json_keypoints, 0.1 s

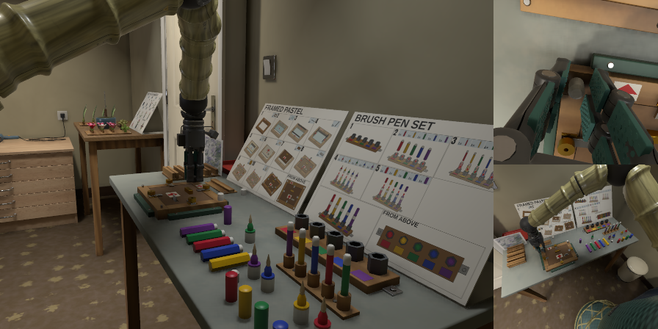R 746 119 848, -1 0 -100, -33 -95 0, 24. Camera 161 -872 1124, 61 76 -21, 78 -62 2
{"arm": {"points": [746.5, 119.2, 968.0, 753.0, 140.1, 847.9, 738.7, 98.5, 848.0]}}

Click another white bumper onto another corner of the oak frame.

{"arm": {"points": [746.7, 119.1, 976.7, 753.2, 139.9, 856.7, 738.9, 98.4, 856.8]}}
